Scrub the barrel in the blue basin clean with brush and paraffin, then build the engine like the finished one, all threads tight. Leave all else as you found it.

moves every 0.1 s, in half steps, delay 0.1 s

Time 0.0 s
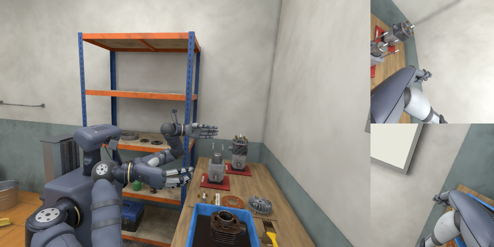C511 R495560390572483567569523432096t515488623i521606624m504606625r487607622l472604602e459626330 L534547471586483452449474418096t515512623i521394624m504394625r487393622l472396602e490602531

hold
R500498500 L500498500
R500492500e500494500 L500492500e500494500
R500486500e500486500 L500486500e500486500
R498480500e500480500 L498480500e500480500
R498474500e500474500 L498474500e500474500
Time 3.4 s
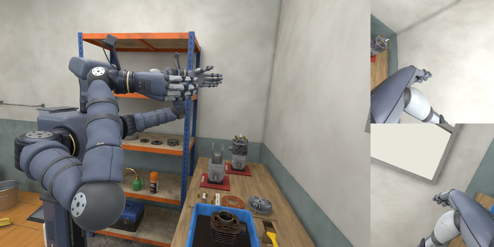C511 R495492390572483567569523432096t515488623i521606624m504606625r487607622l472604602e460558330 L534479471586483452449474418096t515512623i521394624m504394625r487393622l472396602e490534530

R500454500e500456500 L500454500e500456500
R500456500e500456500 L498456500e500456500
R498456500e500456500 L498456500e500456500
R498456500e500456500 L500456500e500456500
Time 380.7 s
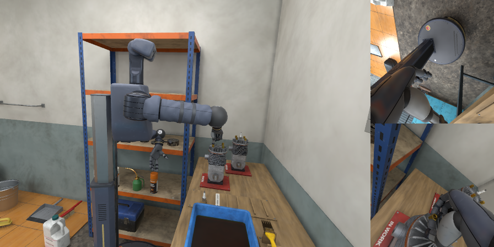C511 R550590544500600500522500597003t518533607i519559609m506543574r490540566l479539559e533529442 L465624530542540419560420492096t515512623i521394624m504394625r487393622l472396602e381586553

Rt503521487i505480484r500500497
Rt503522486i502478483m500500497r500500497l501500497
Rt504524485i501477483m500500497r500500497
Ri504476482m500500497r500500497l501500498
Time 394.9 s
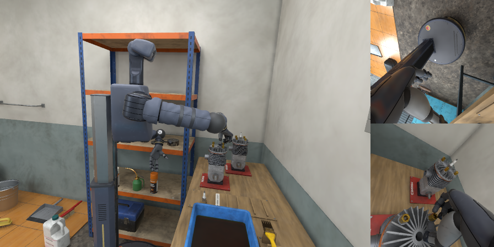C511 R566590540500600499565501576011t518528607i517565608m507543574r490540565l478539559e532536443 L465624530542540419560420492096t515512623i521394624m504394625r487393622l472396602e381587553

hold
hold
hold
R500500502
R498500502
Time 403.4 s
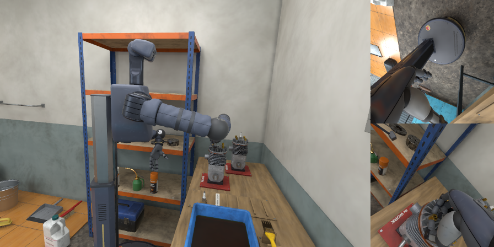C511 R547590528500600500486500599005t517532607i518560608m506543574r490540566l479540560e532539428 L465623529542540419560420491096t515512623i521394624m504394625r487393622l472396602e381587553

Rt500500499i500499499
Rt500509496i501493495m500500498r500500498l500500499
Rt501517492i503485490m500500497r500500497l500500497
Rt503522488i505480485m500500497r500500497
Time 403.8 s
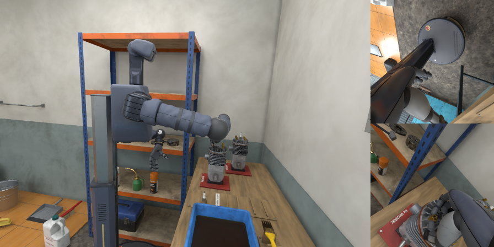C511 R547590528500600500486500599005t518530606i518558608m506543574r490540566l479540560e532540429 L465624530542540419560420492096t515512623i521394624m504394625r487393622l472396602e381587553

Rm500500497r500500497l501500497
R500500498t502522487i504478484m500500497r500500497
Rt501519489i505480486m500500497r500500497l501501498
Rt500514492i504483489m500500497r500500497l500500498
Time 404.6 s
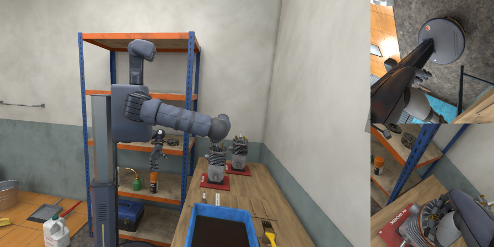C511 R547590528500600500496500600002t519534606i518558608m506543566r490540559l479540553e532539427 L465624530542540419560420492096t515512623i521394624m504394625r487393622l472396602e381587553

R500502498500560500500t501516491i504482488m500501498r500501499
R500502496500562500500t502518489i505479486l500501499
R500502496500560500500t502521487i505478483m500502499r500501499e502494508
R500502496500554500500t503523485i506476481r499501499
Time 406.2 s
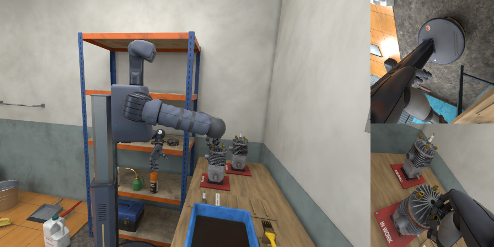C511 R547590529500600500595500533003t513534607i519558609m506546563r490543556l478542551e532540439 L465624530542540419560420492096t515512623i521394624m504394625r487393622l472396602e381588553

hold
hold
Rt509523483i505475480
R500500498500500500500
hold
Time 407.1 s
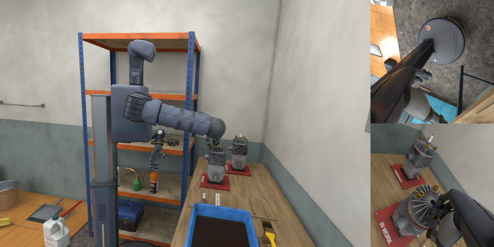C511 R547590529501600501595499532003t515534607i519558609m506546563r490543556l478542551e532540439 L465624530542540419560420492096t515512623i521394624m504394625r487393622l472396602e381588553

hold
hold
R500500498t509524484i505476481
R500500496t505512493i502487492
R500502494498500502500t499500500i500499500
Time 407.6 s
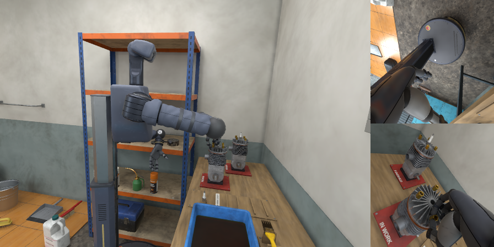C511 R547590529501600501595499533003t515534607i519558609m506546563r490543556l478542551e532540439 L465624529542540419560420491096t515512623i521394624m504394625r487393622l472396602e381588553

R500502492t497497500i500502500
Rt496495501i500504500
R502502492500498500500t499495500i500505500
R502500496500492500500t500495500i499507499m500499503r500498502l500499502
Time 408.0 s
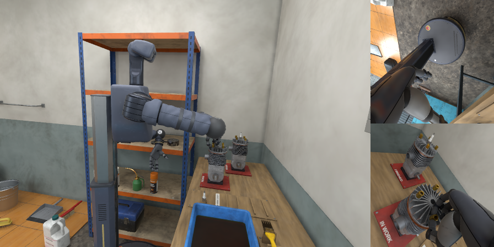C511 R547590528500600500594500533004t515533607i519559609m506546563r490543556l478542551e532540439 L465624530542540419560420492096t515512623i521394624m504394625r487393622l472396602e381588553

R500500500500464500500t502498500m500499506r500499504l500499503
R500500502500436500500i499502499r501497504l501498506
R500500500500422502500m500500506r500499505l501499504e504484448
R500498500502424502500m500500505r500500504l500500503
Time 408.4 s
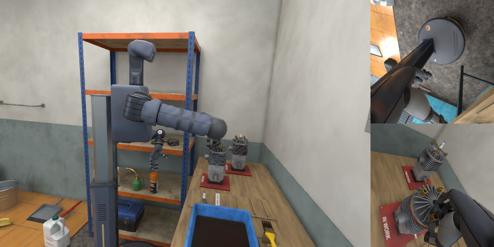C511 R547590528501600499583500556012t516529607i518566608m506544568r490541559l478540554e532540433 L465624530542540419560420492096t515512623i521394624m504394625r487393622l472396602e381588553

R502498500502452500500t501500499m500499505r500500504l500500502
Rr500500502
Rr500500502
Rr500500502l501500501
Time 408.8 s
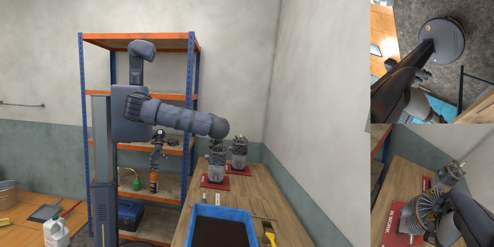C511 R548590528500600500557500582011t517529606i518566608m506543574r490540564l478540558e533538427 L465623529542540419560420491096t515512623i521394624m504394625r487393622l472396602e381588553

hold
R498500498
Rt500504500i500496500l500499501
Rt500505500i500495500
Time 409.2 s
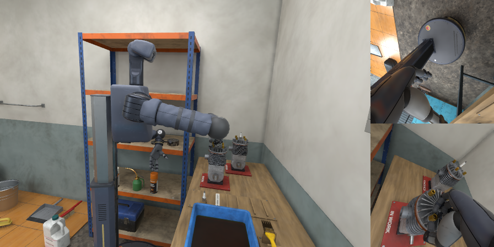C511 R547590528500600500557500582011t517529606i518566608m506543574r490540566l479540559e533538427 L465623529542540419560420491096t515512623i521394624m504394625r487393622l472396602e381588553

Ri501495500
Ri501495500
R500498500i501495500
Rt500501500i500499500
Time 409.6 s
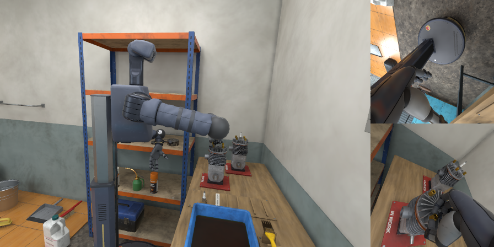C511 R547590528500600500558500582003t517533606i518560608m506543574r490540566l479539560e533538427 L465624530542540419560420492096t515512623i521394624m504394625r487393622l472396602e381588553

Rt500498500i500499499
Rt501508495i502490494m500500499r500500498l500500499
Rt502517490i503482488m500500497r500500497l501500497
Rt503523486i505477483r500500497
R498500500m500500497r500500497l501501497
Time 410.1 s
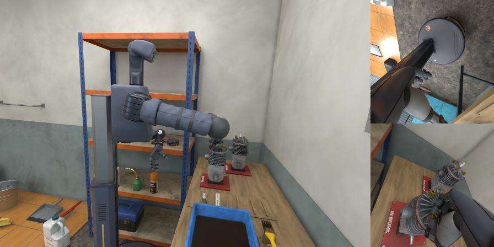C511 R548590528500600500558500582001t518535605i520558608m506543572r490540564l479539558e533538427 L465624530542540419560420491096t515512623i521394624m504394625r487393622l472396602e381588553

Rt503523485i504476482m500500497r500500497
Ri505476482m500500497r500500497l501500498
Rm500500497r500500497l500500498
R500502500500502500500
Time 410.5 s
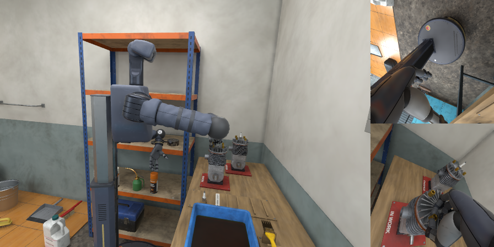C511 R547590528500600500558500582001t517535606i519558609m506543568r490540561l479539555e533538427 L465623529542540419560420491096t515512623i521394624m504394625r487393622l472396602e381588553

R500502500500518500500i505476481m500500497r500501497l500500498
R500502498500536500500
R500502498500546500500m500500497l500501498
R500502498500548500500e499504532
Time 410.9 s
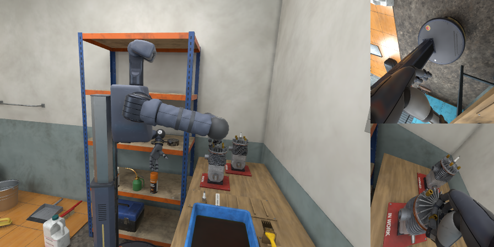C511 R547590528500600500568499574001t516535606i519559609m506543565r490541558l479540553e533539428 L465624530542540419560420491096t515512623i521394624m504394625r487393622l472396602e381588553

R500502498498548500500m500501498r499501499
R500502496498546502500
R500502496500546502500m500501499r500501499l500501499
R500502496500544500500
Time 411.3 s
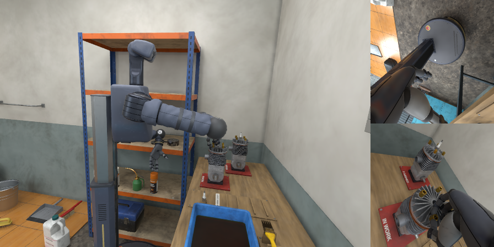C511 R547590528500600500591500542001t513535606i519559609m506544563r490542557l478541551e532540435 L465624530542540419560420492096t515512623i521394624m504394625r487393622l472396602e381588553

R500502494498528500500
hold
Rt509523484r499501500
hold
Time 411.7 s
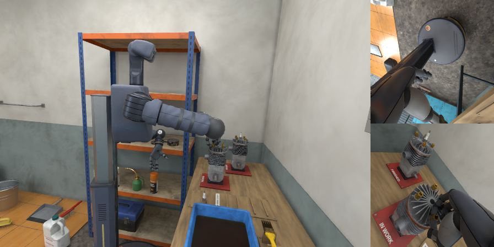C511 R547590529501600500596499527002t514535606i519558609m506545562r490542556l478542551e532541440 L465624530542540419560420492096t515512623i521394624m504394625r487393622l472396602e381588553

hold
R500500498500500500500
hold
hold
hold
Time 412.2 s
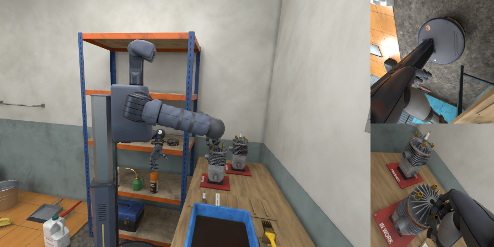C511 R547590529501600500596499527002t514535606i519558609m506545562r490543556l478542551e531541441 L465624530542540419560420492096t515512623i521394624m504394625r487393622l472396602e381588553

R500500500
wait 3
R500500498t509523485i505477482
R500500496t505512494i502488493
R500502492t499500500i501500500
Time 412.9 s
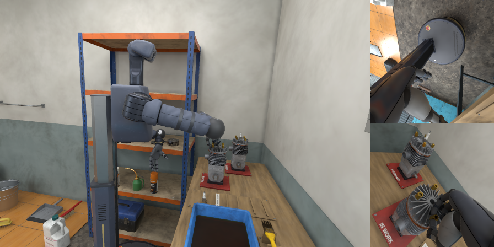C511 R547590529501600500596499527002t515535607i519558609m506545562r490543556l478542551e531541441 L465624530542540419560420492096t515512623i521394624m504394625r487393622l472396602e381588553

Rt499498500i500502500
Rt498496500i497504500
Rt499495501i499504500
R500500498500494500500t500495500i498506499m500499503r500499502l500499502
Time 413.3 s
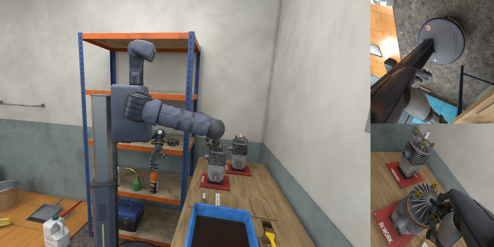C511 R547590528501600500596499527004t515533607i520560609m506545562r490543556l478542551e531542440 L465624530542540419560420492096t515512623i521394624m504394625r487393622l472396602e381588553

R500498500500468500500t502497499m500499506r501497504l500499503
R500498502500442500500t502499499i498502499m500500507r500498506l501498506
R502500500500432500500t502500500i499500500m500500506r500499503l500500504
R502500498500434500500m500500506r500500502l500500502e504484454
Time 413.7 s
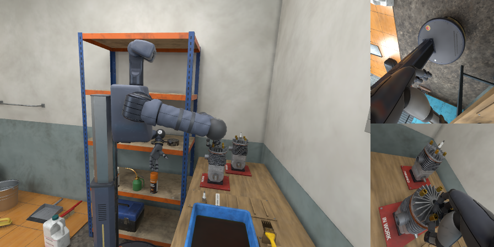C511 R547590528500600499584500554011t516529606i518565608m506544569r490540561l478540555e532541435 L465624530542540419560420492096t515512623i521394624m504394625r487393622l472396602e381588553

R502498500502458500500r500500502l500500502
hold
Rr500500502
Rr500500502l501500501
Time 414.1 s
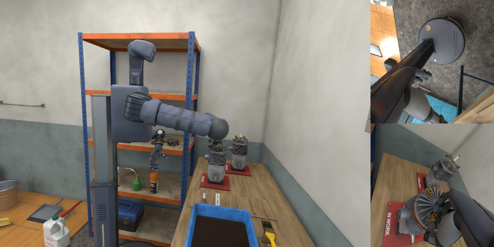C511 R548590528501600500568499573011t517529606i518565608m506544574r490540563l478540558e533539429 L465623529542540419560420491096t515512623i521394624m504394625r487393622l472396602e381588553

Rt500504500i500496500r500500502l501499502
Rt501505500i501495500r500500502
Ri501495500
Ri500495500
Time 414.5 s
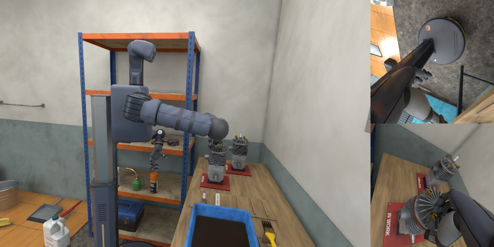C511 R547590528501600500568499573005t517533606i518561608m506544574r490540566l479539560e533539429 L465623529542540419560420491096t515512623i521394624m504394625r487393622l472396602e381588553

Ri500495500
Rt500497500i500499500
Rt501507495i502491494m500500499r500500498l500501498
Rt502517490i504483488m500500497r500500497l501500497
Rt503523486i505478483r500500497l501500497
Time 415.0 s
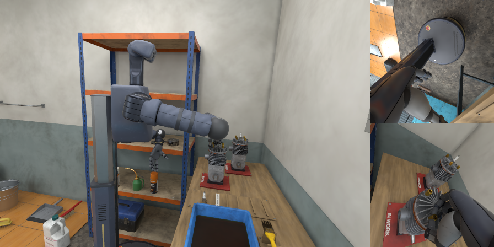C511 R548590528501600500569499573002t518534605i518558608m506544573r490540565l479539559e533539429 L465624530542540419560420492096t515512623i521394624m504394625r487393622l472396602e381588553

Rm500500497r500500497l501500497
Rt503523485i506476482m500500497r500500497
R498500500m500500497r500500497l500500498
R498500500498502502500m500500497r500500497l500500498
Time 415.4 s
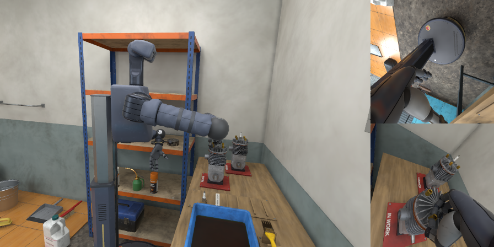C511 R548590528501600500568499573001t518535606i518558608m506544569r490540561l479539555e533539429 L465624529542540419560420491096t515512623i521394624m504394625r487393622l472396602e381588553

R498500498498518502500
R498500498500536500500m500500497r500501497l500501498
R498500498500544500500
R498502498500544500500m500500497l500501498
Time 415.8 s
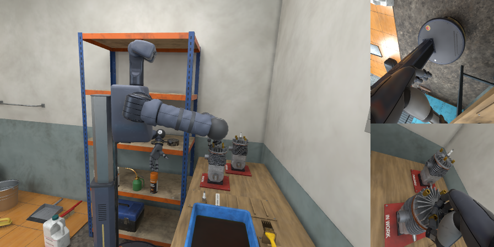C511 R547590528500600500577500563001t516535606i518558609m506544566r490540558l479540553e532540431 L465624530542540419560420492096t515512623i521394624m504394625r487393622l472396602e381588553

R498502496500544500500
R498502496498546500500t506523484m500501498r500501499l500501499
R500502496498546500500e496502540
R500502494498542500500
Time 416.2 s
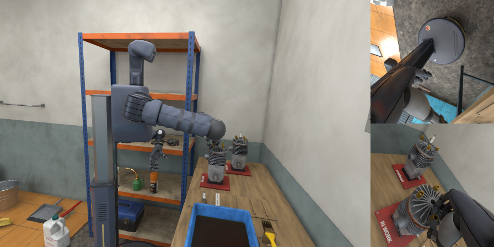C511 R547590529501600500595499531002t513535606i519559609m506544563r490541557l478541551e532542438 L465624530542540419560420492096t515512623i521394624m504394625r487393622l472396602e381588553

R500502494498528500500t508523484r499502499
hold
R500502492500502502500
hold
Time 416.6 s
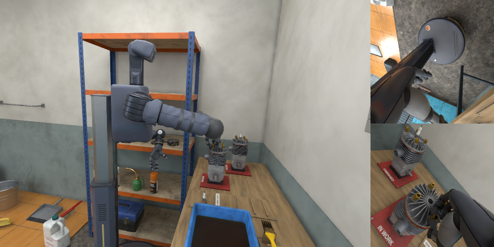C511 R547590529501600500599499515002t513535606i519559609m506545563r490543556l478541551e531542443 L465624530542540419560420492096t515512623i521394624m504394625r487393622l472396602e381588553

hold
hold
R500498498500500500500
Rt509523483
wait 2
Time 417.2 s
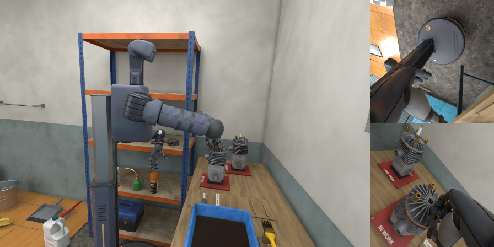C511 R547589529500600500599499516002t514535606i519558609m506545563r490543556l478541551e531542443 L465624530542540419560420492096t515512623i521394624m504394625r487393622l472396602e381588553

R500500500
hold
hold
hold
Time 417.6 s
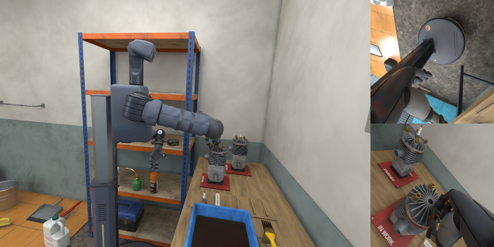C511 R547589529500600500599499516002t515535607i519558609m506545563r490543556l478541551e531542443 L465623529542540419560420491096t515512623i521394624m504394625r487393622l472396602e381588553

R500500498t508523485i505477482
R500500496t504512494i502488493
R500502492t500499500i500499500
Rt500498500i500502500
R498502492498496500500t500497500i500503500
R500502494500470500500t499496501i499504500
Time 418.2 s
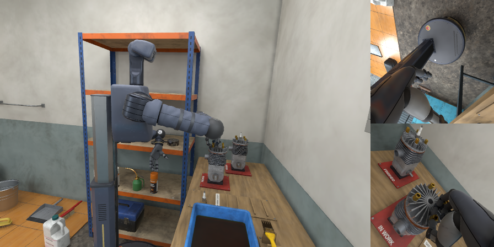C511 R547590529500600500599499516003t515534607i518559609m506545563r490543556l478541551e531542443 L465624530542540419560420492096t515512623i521394624m504394625r487393622l472396602e381588553

R500500498500442502500t500496500i499505499m500499503r500498502l500499502
R500498500500428500500t501498500m500499506r500499504l500499503e508484442
R502498500502432500500t502499499i500502499r501497505l501497504
R502498500502458500500m500500506r500499506l501499505
